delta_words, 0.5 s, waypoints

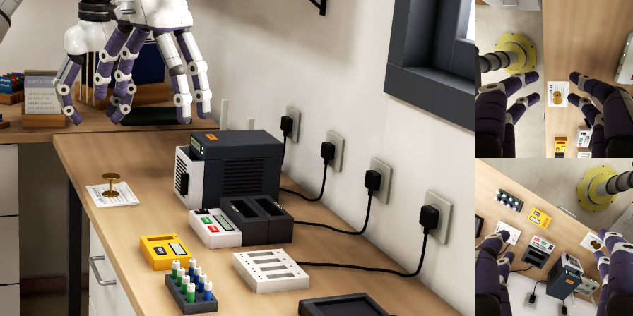R -151 373 1568, 0 100 0, -78 0 62, 202, tips 29 -117 235, 29 116 235, -29 116 235, -29 -116 235. L -330 510 1957, 0 100 0, 94 0 35, 71, tips 29 48 235, 29 -48 234, -29 -48 235, -29 48 235. Camera 689, 2 30 96, 100 -7 0

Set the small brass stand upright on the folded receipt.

done
